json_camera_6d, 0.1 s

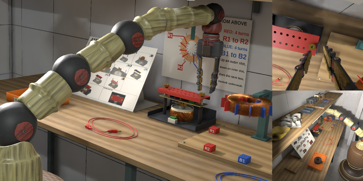R 271 -16 1755, -6 97 25, 91 15 -40, 36. Base. Camera 585, 6 -97 -25
{"arm": {"position": [0.271, -0.016, 1.755], "rotation": [0.421, -0.201, 0.885, 0.905, 0.154, -0.396], "gripper": 0.036}, "base": [0.000, 0.000, 0.000]}

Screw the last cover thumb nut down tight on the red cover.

{"arm": {"position": [0.269, 0.006, 1.722], "rotation": [0.340, -0.213, 0.916, 0.939, 0.136, -0.317], "gripper": 0.076}, "base": [0.000, 0.000, 0.000]}
